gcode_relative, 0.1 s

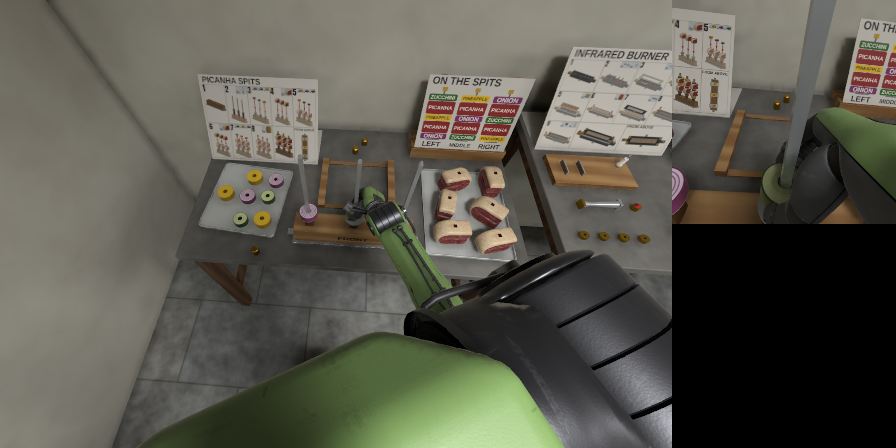R 513 -259 170, 31 31 -90, 72 -69 1, 42, tips 15 19 124, 23 75 125, 6 78 125, -10 43 55. Base. Camera 111 -27 893, 46 -20 -87, -40 -92 0

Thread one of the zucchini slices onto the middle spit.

G91 G1 X-0.1 Y-0.4 Z-9.8 A0.0 B0.0 C0.0 S27.4
